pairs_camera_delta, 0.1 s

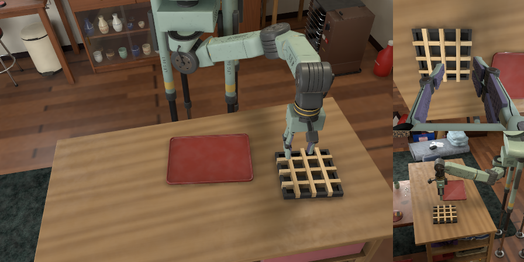R 282 48 969, 8 69 72, -100 6 5, 50. Base. Camera 906, -8 -69 -72

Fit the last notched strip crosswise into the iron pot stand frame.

done
